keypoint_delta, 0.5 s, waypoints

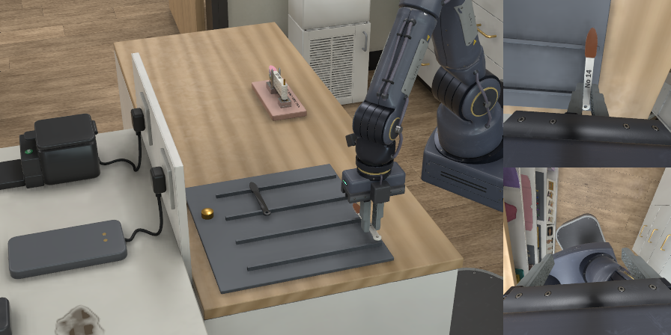R 533 719 1986, 0 100 0, 86 0 51, 110. L 208 955 1326, 0 100 1, 97 0 26, 11. Base. Camera 1000, -1 53 85, 100 2 0

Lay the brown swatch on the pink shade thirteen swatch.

R501500501 L453460672496500500505500502 B500500500
